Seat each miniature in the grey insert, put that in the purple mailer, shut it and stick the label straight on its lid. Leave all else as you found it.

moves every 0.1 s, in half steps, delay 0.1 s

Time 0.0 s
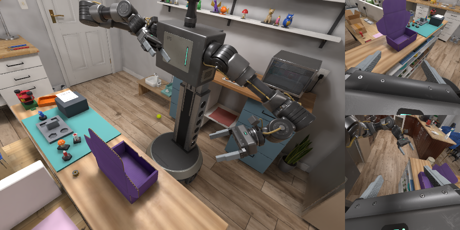C539 R495569432559542431446456428110e395545499 L548613346409542495503517598110e643605399

hold
R500496500 L500494500
R500482500e500482500 L500482500e500482500
R500464500e500466500 L500464500e500464500
R499448501e500450500 L500450500e500452500
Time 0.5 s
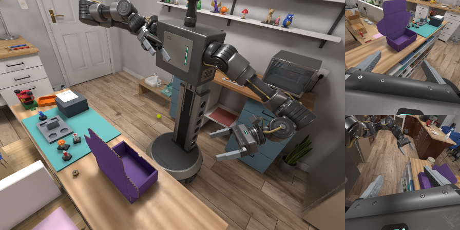C539 R495566432559542431446456428110e395542499 L548610346409542495503517598110e643602399

R500442503e500444503 L500440503e500448497
R499446501e500446503 L499444501e500450497
R500450500e500450500 L500450500e500452500
R500452500e500452500 L500454500e500452500
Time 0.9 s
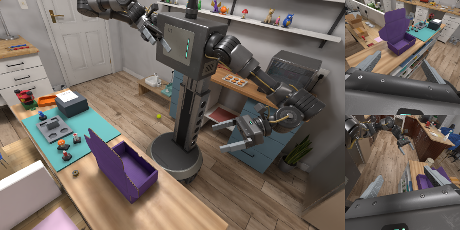C539 R495555432559542431446456428110e395532499 L548599346409542495503517598110e642592399

R500452500e500452500 L500454500e500452500
R500458500e499456499 L500458500e501454501
R500472500e499470496 L500470500e500462503
hold
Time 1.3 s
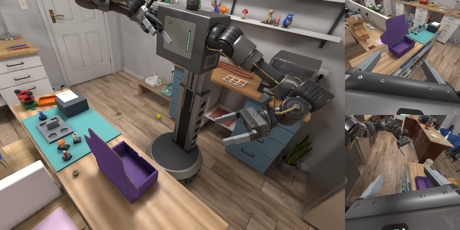C539 R495547432559542431446456428110e395523499 L548591346409542495503517598110e643583399

R500498500
hold
L500498500
hold
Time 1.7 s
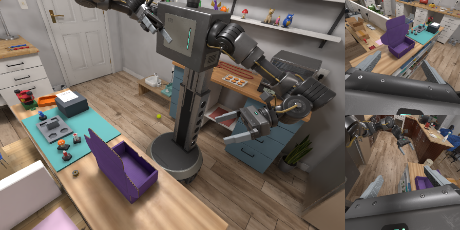C539 R495547432559542431446456428110e395523499 L548591346409542495503517598110e643583399

hold
B500500504
B499500512
B498500523
L504500501 B497500534
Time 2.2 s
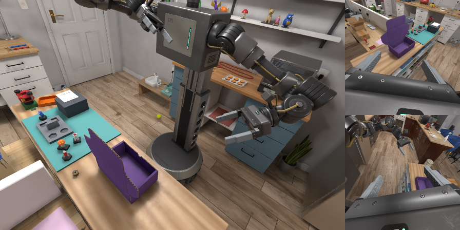C539 R496547431560542432448456427110e395523495 L551591346409542493500517598110e646583403

B497500544
B497500552
L503500500 B496500560
R500500500 B495500566
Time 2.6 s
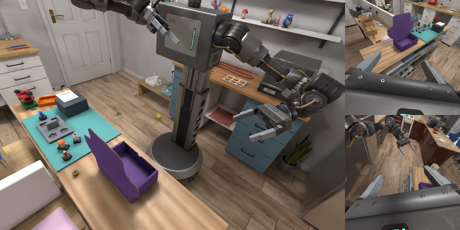C539 R508547428569542441458456420110e400523475 L574591351411542481487517598110e661583422

B494500572
B494500577
B494500580
R501498501 B494500583
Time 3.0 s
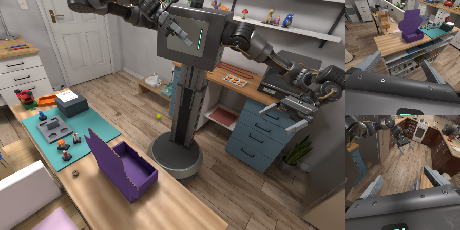C539 R527547426580542457476456413110e411523447 L608591365417542462466517593110e678583453

B494499582
B494499581
L500498503 B494499579
R499500501 B495499575
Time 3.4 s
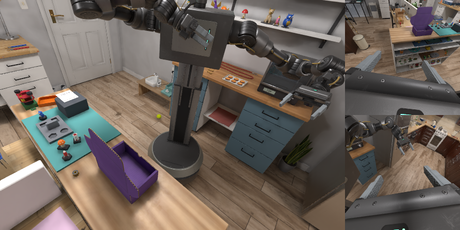C539 R550547428589542480500456410110e430523421 L645591391430542441443517580110e688583491

B495500569
B495500563
L497500497 B496500557
B497500547
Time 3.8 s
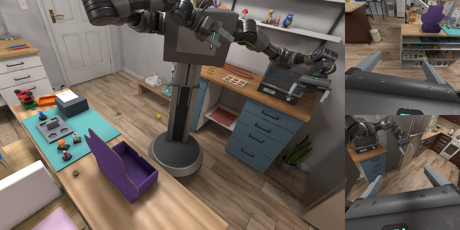C539 R566547434591542497517456412110e449523404 L665591416443541429429517568110e689583521

L497500497 B497500537
B498500528
R496500499 B499500518
L496498496
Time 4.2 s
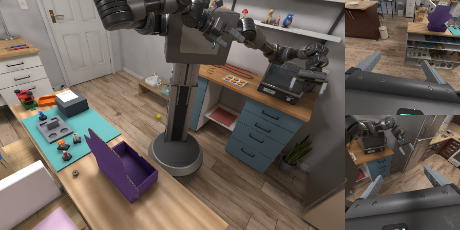C539 R573547438591542505525456414110e459523397 L673591428449541424423517561110e688583535

B507500501
B520500499
B535500499
B547500499
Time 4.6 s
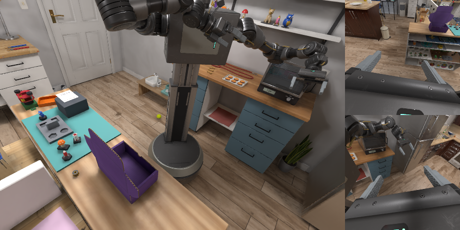C539 R573546434591542505525456414110e460523390 L674590424450541424423518561110e689583528

B555500500
B561500500
L500500500 B561500500
B559500500
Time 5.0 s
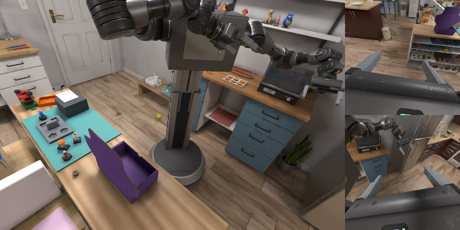C539 R577547408591542506525456414110e464523365 L677591399449542424423517561110e692583503

B551500500
B541500500
B528500500
B514500500
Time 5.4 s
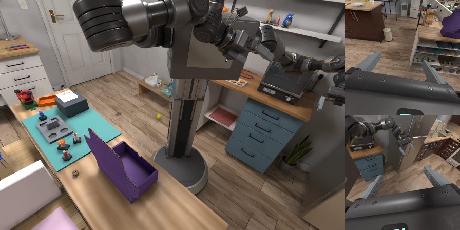C539 R579547387591542506526457414110e466523347 L680592378449542425423517561110e694583486

B504500496
B499500486
B499500472
R496500496 L497500494 B500500460
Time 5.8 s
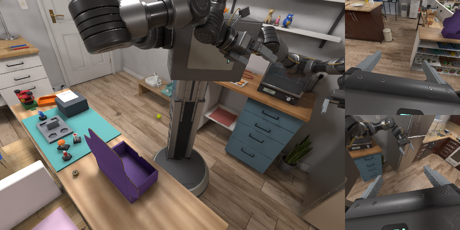C539 R578547387591542503523456413110e462523350 L678591374447541426424517563110e695583479

B500500449
L496500493 B500500440
B500500432
B500500428
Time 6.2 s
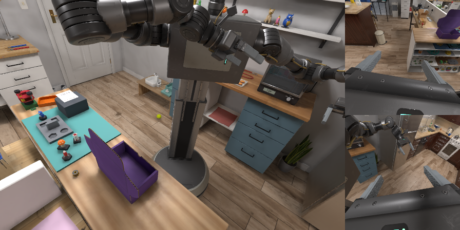C539 R565547381590542489509456410110e443523366 L662591353436542435435517574110e696583453

L499498501 B499500423
R499500499 B500500422
B500500422
B500500425
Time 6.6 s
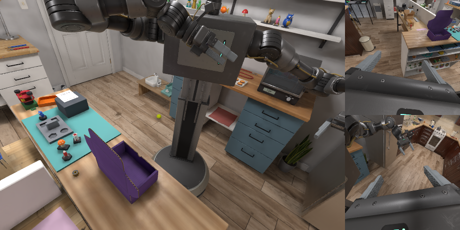C539 R546547380585542469489456411110e424523392 L634591330423542451454517587110e690583419

B500500429
B500500437
B500500445
B500500455
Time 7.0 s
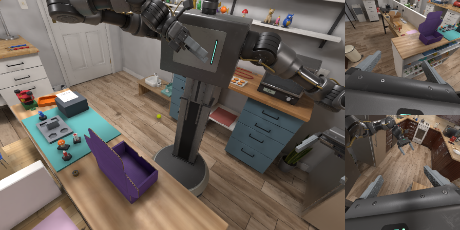C539 R529547381577542452471456415110e412523417 L605591315415542467472517594110e679583392

L503500500 B500500466
B500500479
R503500500 L503500503
L506500503
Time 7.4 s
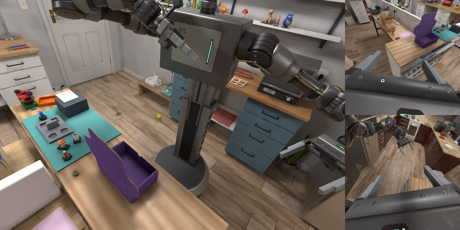C539 R521547383573542446464456418110e409523426 L592591310413542475481517597110e673583383

hold
hold
R500500500
hold
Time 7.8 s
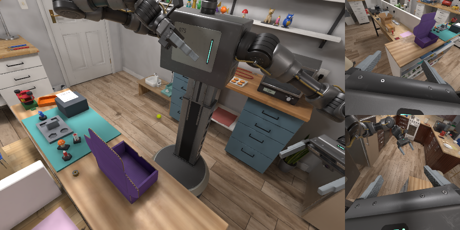C539 R522547383573542446464456418110e410523426 L593591311413542475480517597110e673583384

hold
hold
L500500500
hold
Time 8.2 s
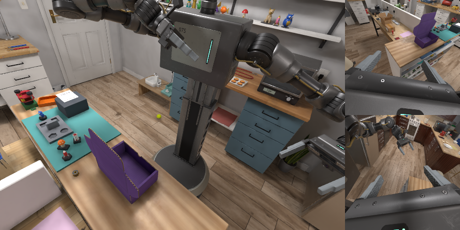C539 R522547383573542446464456418110e410523425 L593591311413542475480517597110e674583384

hold
R486502491503506497460
R470504479504512496460
R448508462507522490460
R431512450510530487460
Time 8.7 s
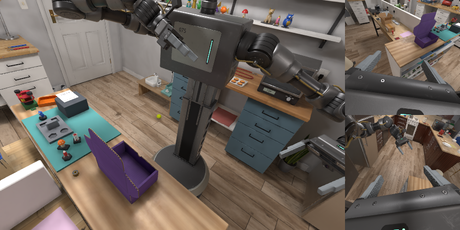C539 R517548379570541442457460419087e407525428 L593591311413542475480517597110e674583384

R417514444511536486460
R413516446513538485460
R407520449513538485460
R404528454513538485460e469528545
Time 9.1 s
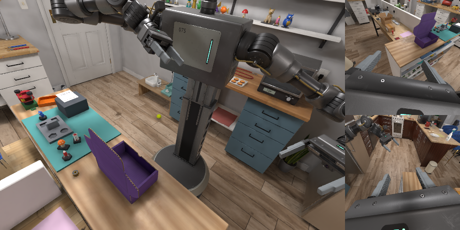C539 R501551369559540429435472430069e401532435 L593591311413542475480517597110e673583384

R400532458513538487460e471522545
R397536464513538487461e474520545
R395538471513538487500
R393544477513538487500
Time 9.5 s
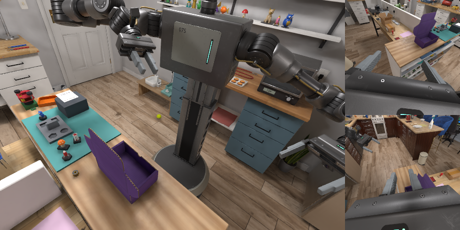C539 R484557362545541421419482444019e396536444 L593591311413542475480517597110e673583384

R393546485513538487500
R391550490514538489500
R390554499514538489500
R390558508513538490500
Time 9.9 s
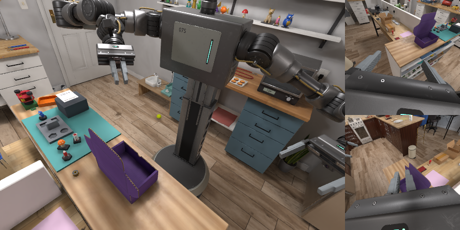C539 R460567359526547415405495468016e392542453 L593591311413542475480517597110e673583384

R390564516513538490500
R394564523513538490500
R394566532514538492500e487512558
R398566542514538492500e488512559
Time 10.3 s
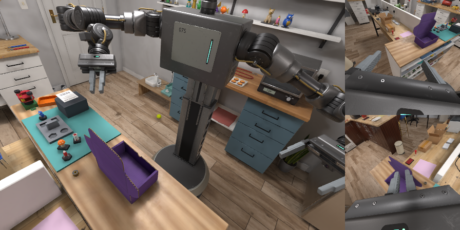C539 R442578362510552415401503490016e388547465 L593591311413542475480517597110e673583384

R402568549514536494500e488514559
R408570555514536494500
R411568563514534494500
R415566570514534494500
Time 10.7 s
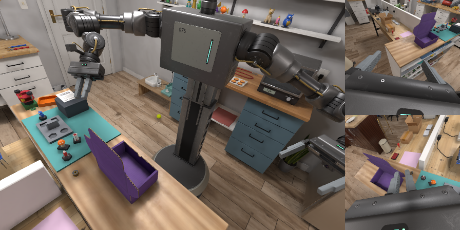C539 R421593373491560421402508517016e387550477 L593591311413542475480517597110e674583384

R420566579514534494500
R425564583514534497500
R432562587514532497500
R437560593513530499500
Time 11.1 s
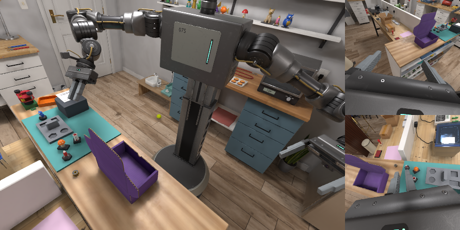C539 R408604387478567429407508536016e387553489 L593591311413542475480517597110e674583384

R441558600514530500500
R447554603514530500500e507494561
R451548604514530500500
R458544600514526500500
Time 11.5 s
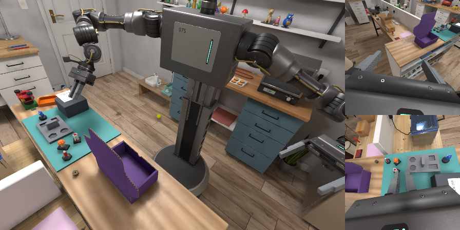C539 R397615406465573441416504555016e389553502 L593591311413542475480517597110e673583384

R468534582511520500500
R476524561507516501500
R486514534
R494508514503504500500
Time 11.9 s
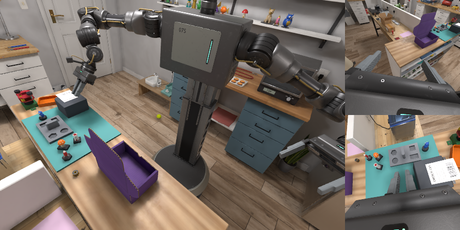C539 R391621422458576451425500566016e391553510 L593591311413542475480517597110e674583384

hold
R500500500
hold
hold
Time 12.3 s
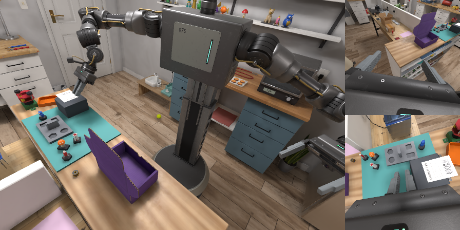C539 R391621422458577452425500566016e391553510 L593591311413542475480517597110e674583384

hold
R504506482499500501540
R512512460497500503500
R520522429496498504500
R526528407496498504500
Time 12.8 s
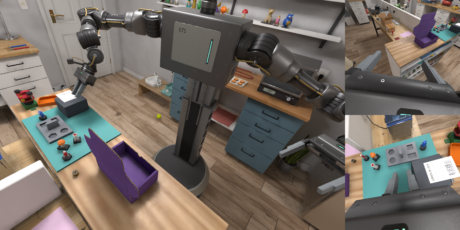C539 R392623417457576451425500566038e389555501 L593591311413542475480517597110e674583384

R529532393494498506500
R530532388491496506500
R533534388491496506500
R533534388493496507500e512538393
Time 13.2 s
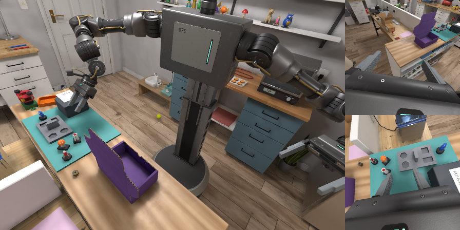C539 R398630394455571446423500564056e388563480 L593591311413542475480517597110e673583384

R533534388493498507500
R530532388493498507500
R532532390493496504500
R529528398493496504500
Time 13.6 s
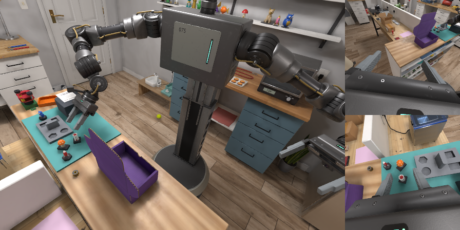C539 R404636372453567443422500563056e393571460 L593591311413542475480517597110e674583384

R522524420493498504500
R516516442496498504500
R509508466
hold
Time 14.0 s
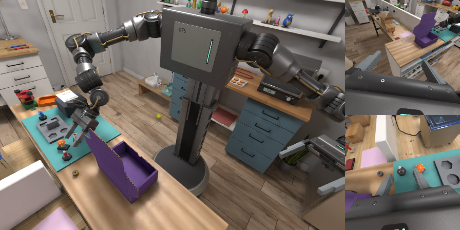C539 R408640361453565440421499562056e397574450 L593591311413542475480517597110e673583384

R500500497
hold
hold
hold
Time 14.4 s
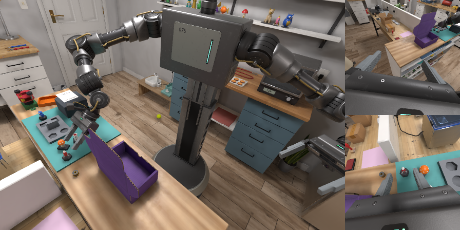C539 R408640360453565440421500562056e397574450 L593591311413542475480517597110e673583384

hold
R496506496499500501497
R490512490
R483522480
R478528474500500500497
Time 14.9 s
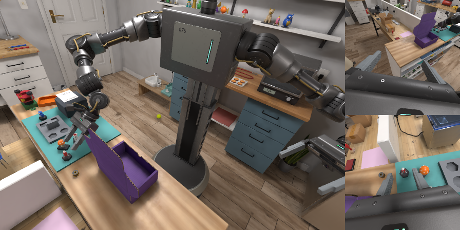C539 R407642358452564440421499562053e398575449 L593591311413542475480517597110e673583384

R479530473
R483526477499500499497
R487518484
R492510491500500500497
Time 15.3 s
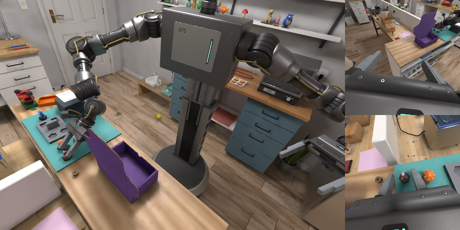C539 R403648353452564440421500562047e399576447 L593591311413542475480517597110e673583384

hold
R499502499500500500497
R500500500
R500500500500500500497
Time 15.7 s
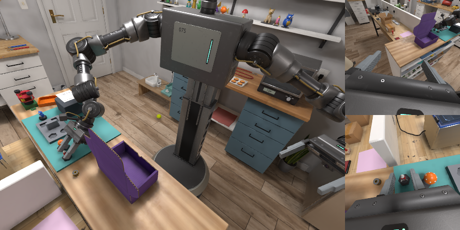C539 R402648353452564440421500562041e400576446 L593591311413542475480517597110e673583384

hold
R500500500500500500497
hold
R500500500500500500497
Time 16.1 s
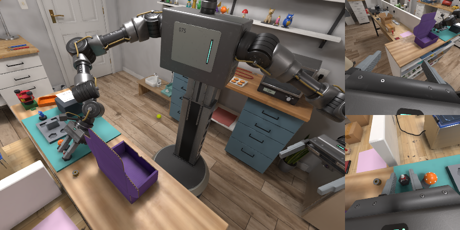C539 R402648353452564440421500562035e400576446 L593591311413542475480517597110e673583384

hold
R500500500500500500497
hold
R500500500500500500497
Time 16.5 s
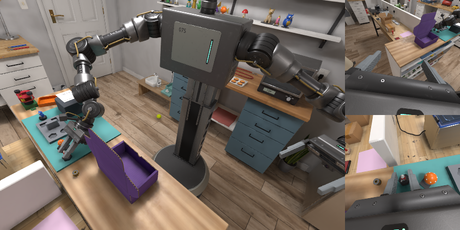C539 R402648353452564440421500562029e400576446 L593591311413542475480517597110e673583384

hold
R501500501500500500497
hold
R500498500500500500497
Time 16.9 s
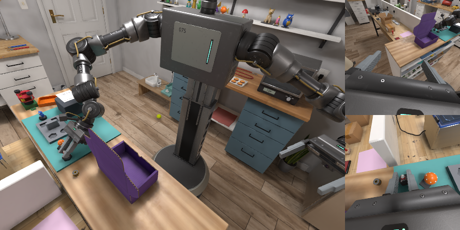C539 R402648353452564440421500562023e400576446 L593591311413542475480517597110e673583384

hold
R500500500500500500497
R500500500
R500500500500500500497
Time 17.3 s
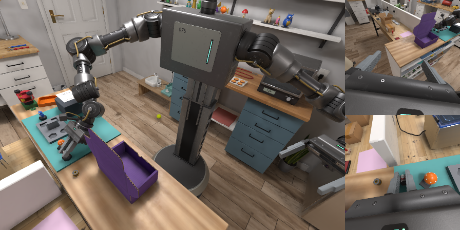C539 R402648353452564440421500562017e400576446 L593591311413542475480517597110e673583384

hold
R500500500500500500497
hold
hold
R499500501500500500497
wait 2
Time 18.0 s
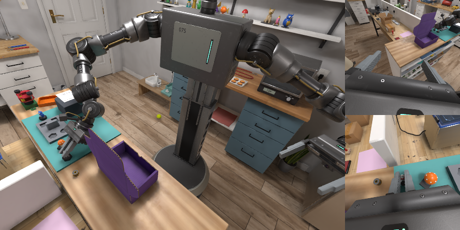C539 R402648353452564440421500562012e400576446 L593591311413542475480517597110e673583384

hold
R499490499
R493480499
R469472491
R442474487500502500500
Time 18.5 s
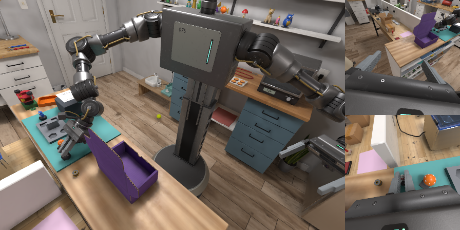C539 R399644352452564440421500562012e399574447 L593591311413542475480517597110e673583384

R414480484500504500500
R400490492500504500500e489476508
R407494522500506500500
R426496559500506500500
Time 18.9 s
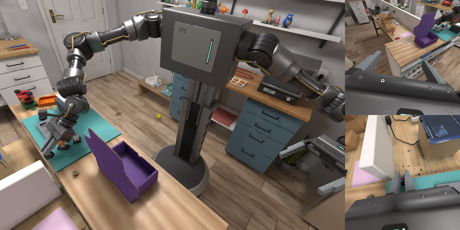C539 R383643351451564441423499564012e397570449 L593591311413542475480517597110e673583384

R449494593500506500500
R463494610497506500500
R477498610500506500500
R481504597500506500500
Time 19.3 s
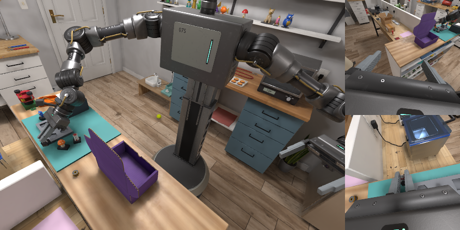C539 R375642370448564443426500567012e391568466 L593591311413542475480517597110e673583384

R490508564
R494514537
hold
R500506503
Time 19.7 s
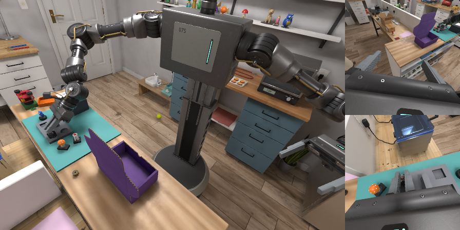C539 R373644379447564444427500568012e390568474 L593591311413542475480517597110e674583384

hold
hold
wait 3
R499502501
R499504501
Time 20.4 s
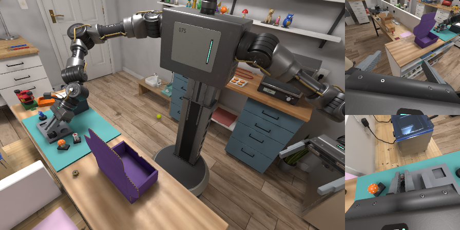C539 R373644379447564444427500568012e390568474 L593591311413542475480517597110e673583384

R499506504
R500508503
R499510501
R500510500
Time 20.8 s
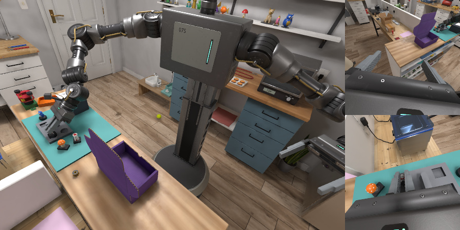C539 R373645380447564444427500568012e390568474 L593591311413542475480517597110e673583384

R500510500
R500512500
R500510500
R500508500
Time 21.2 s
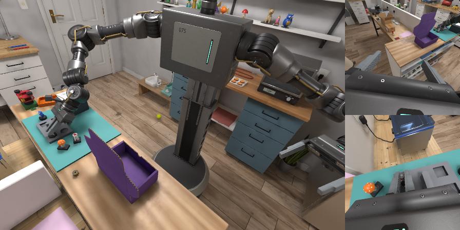C539 R373647380447564444427500568012e390569474 L593591311413542475480517597110e673583384

hold
hold
R500508500
hold
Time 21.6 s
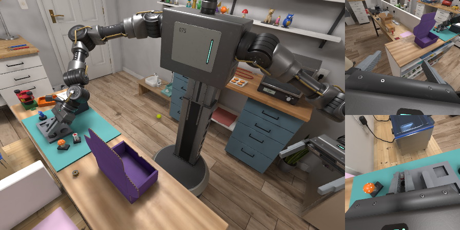C539 R373647380447564444427500568012e390570474 L593591311413542475480517597110e673583384

hold
R500500500500500500500
hold
hold
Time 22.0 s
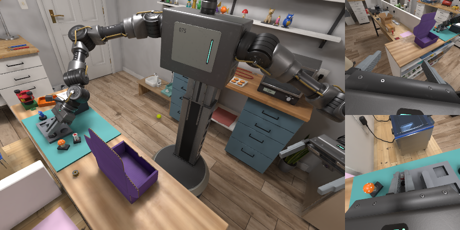C539 R373647380447563444427500568012e390570474 L593591311413542475480517597110e673583384

hold
R500500500
hold
hold
hold
R500500500500500500512
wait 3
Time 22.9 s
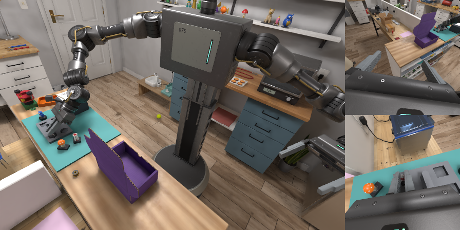C539 R373647380447563444427500568024e390570474 L593591311413542475480517597110e673583384

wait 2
R501498501
R503490503501500499500
R506478503
R510460504504496499500
